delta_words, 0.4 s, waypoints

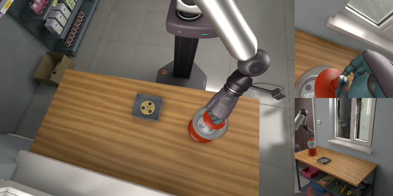R 187 619 143, 1 100 0, -60 1 -80, 12, tips 13 28 124, 15 65 125, 7 45 62, -10 43 56, -22 41 51. Base. Camera 939, -13 93 35, 99 14 0

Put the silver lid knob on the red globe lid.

R right 0 cw 55 close 12t505516496i502485496r500500500l501500500
